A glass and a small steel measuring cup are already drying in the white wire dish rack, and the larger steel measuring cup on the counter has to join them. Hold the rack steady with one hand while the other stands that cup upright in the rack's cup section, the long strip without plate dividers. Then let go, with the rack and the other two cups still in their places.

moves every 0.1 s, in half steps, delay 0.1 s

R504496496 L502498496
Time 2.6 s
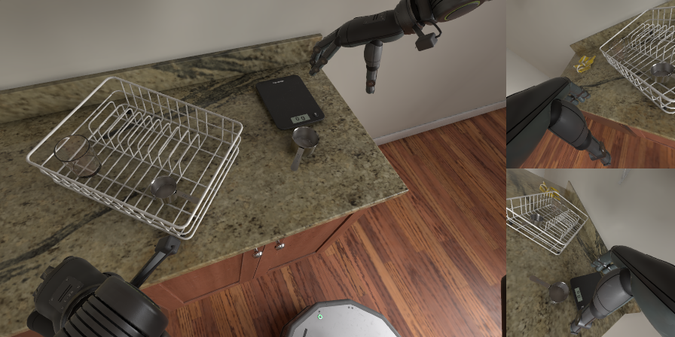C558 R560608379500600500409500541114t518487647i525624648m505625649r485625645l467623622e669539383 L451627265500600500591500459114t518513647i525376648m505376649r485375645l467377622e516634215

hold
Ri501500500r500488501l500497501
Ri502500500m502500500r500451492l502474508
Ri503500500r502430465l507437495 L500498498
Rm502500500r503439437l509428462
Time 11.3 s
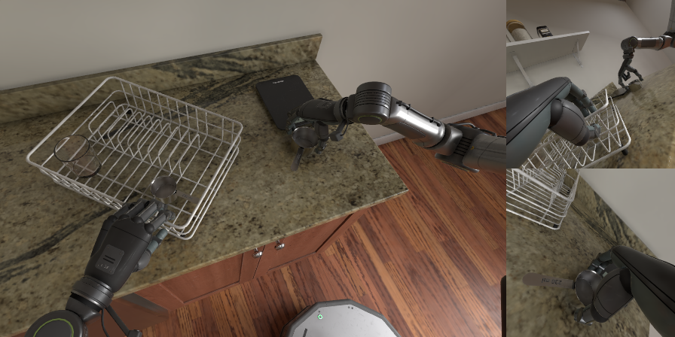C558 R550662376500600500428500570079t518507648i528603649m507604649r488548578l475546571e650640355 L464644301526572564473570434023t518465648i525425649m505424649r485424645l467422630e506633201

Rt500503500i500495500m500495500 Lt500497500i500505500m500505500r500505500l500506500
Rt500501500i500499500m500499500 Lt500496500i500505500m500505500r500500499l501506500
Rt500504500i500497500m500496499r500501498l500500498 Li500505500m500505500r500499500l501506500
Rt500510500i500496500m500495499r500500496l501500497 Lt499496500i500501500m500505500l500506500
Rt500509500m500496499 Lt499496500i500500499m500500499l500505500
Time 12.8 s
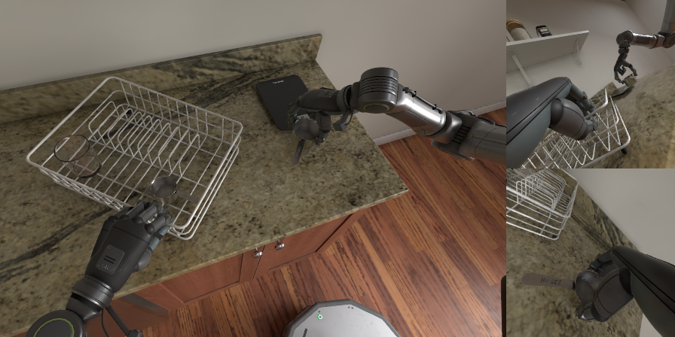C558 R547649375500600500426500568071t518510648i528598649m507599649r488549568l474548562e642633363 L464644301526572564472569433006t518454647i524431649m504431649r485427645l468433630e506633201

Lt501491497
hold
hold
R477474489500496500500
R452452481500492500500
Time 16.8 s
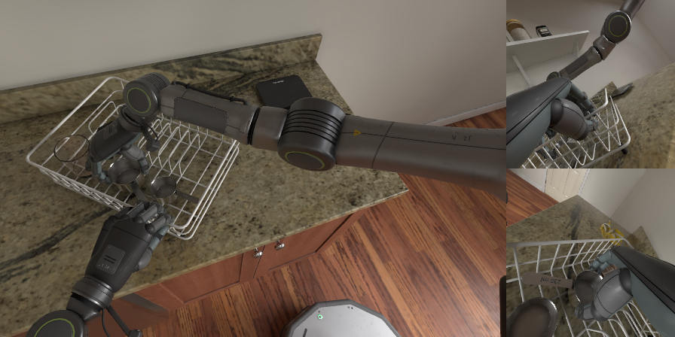C558 R432657339501600496404500472071t519510648i528598650m507599649r488551568l474549561e535595326 L464644301526572564472569433005t518455647i525431649m505431649r485427644l467434630e506633201

hold
R509498495m500497500
Rt500503500i500499500m500499500 L500500496
R509498495t500500501i500501500m500501500
Rt500499500
Rt500499500i500501500m500501500
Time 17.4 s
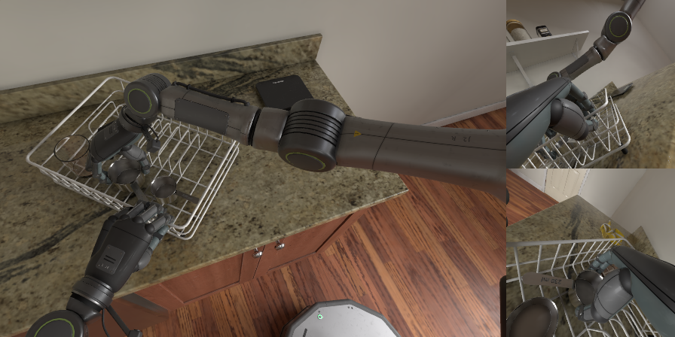C558 R432657339501600496404500472073t518509648i528599650m507600649r488551568l474549561e536596326 L464644301526572564472569433005t518455647i525431649m505431649r485427644l468434630e506633201

Rt500499500i500501500m500501500
Rt500498500i500502500m500502500
R506492497t500495500i500507500m500506500r500499502l500499501 Lt501494499i500506498m500503499r500501500
R506478497t500493500i500509500m500508500r500497504l500498504 Lt500498500i500502500m500501500r500501500
R506458497t500495500r500499503 L502498496t500501500i500499500m500499500r500499500l500499500
R507432495t500498500r501497505l501497504 L502498496
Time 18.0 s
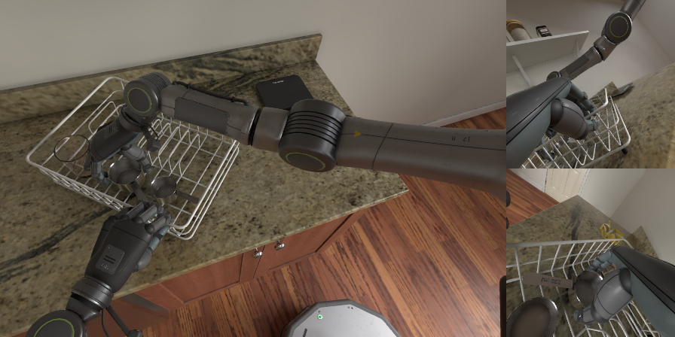C558 R432654339501600496404500472088t518502648i528608650m507608649r488549571l474547565e536596326 L464644301526572564472569433007t518455648i525430650m505430650r485426645l468433630e506633201

R507412495r501498504l502498504 Li500500499m500499499r500499500l500499500
R506394497r500498504 Lt500502500i500500499r500499500l500498500
R509380495l501500502 Lt500504500i500498500m500497500r500497500l500497500
R519376488r500500502l500500502 Lt500509500i500494500m500493500r500493500l500492500
R533382477t500499500i500502500m500502500l500501501 L502494498t500511501i499489500m500489500r500491500l500490500
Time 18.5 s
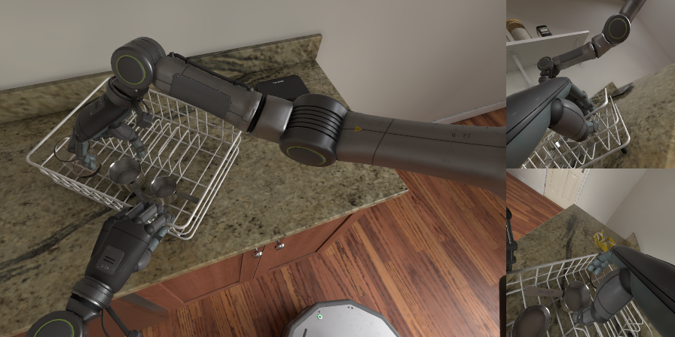C558 R432634338501600497404500472089t518502648i528609650m507609649r488547576l475545569e537595328 L464645301526572564473569433013t518458647i525428649m505428649r485424645l468431630e506633201

R543404470t500495500i500505500m500505500r500501502l500501501 L502478498t500509501i500492500m500492500l501492500
R547426471t500492500i500509500m500508500l500501501 L502454498i500496500m500497500r500497500l500491500
R537456478t500490500i500510500m500510500 L499428492t500503500r500501500
Rt500490499i500509499m500511500r500501501l500500501 L498414486t500501500i500501500r500502500
Ri500506499 L493414475t500504500i500497500m500497500r500499500l499495500
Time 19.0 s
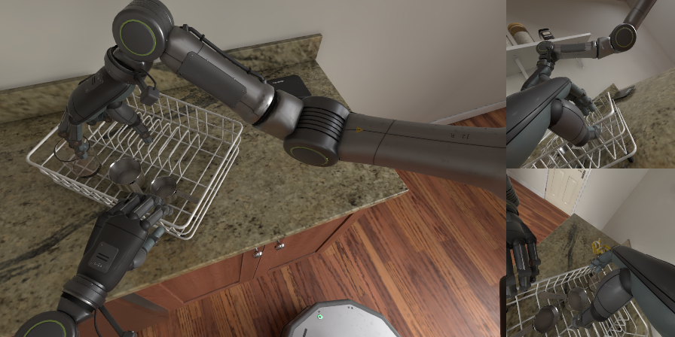C558 R440617333500600497404499472112t518490648i528621649m507620649r488548578l475546570e539599330 L464634300526572564473569433032t518469648i525419649m505419649r485417645l468417630e504631201

L491426469t500507500i500494500m500493500r500494500l499493500
R502498498 L493452475t500510500i500490500m500490500r500490500l500490500
L498476486t500512500i500489500m500489500r500489500l500489499
Lt500512500i500489500m500489500r500489500l500489499
Lt500512500i500489500m500489500r500489500l500489500
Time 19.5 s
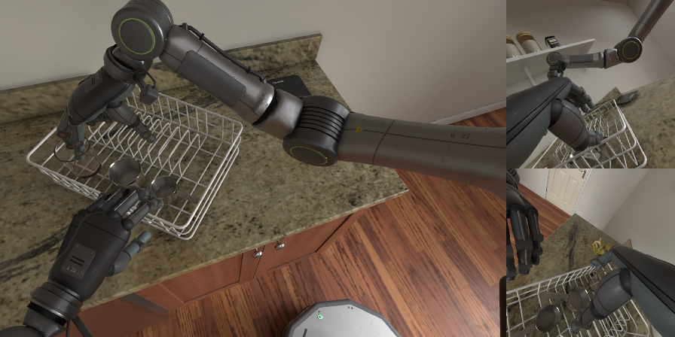C558 R440617333501600496404500472114t518488647i528624649m508624649r488548579l474546571e539598330 L462624296526572564473569433058t518482648i525406649m505406649r485405645l467403630e501629198

Lt500511500i500489500m500489500r500489500
Lr500493500
Ll500499500
Ll500497499
hold
hold
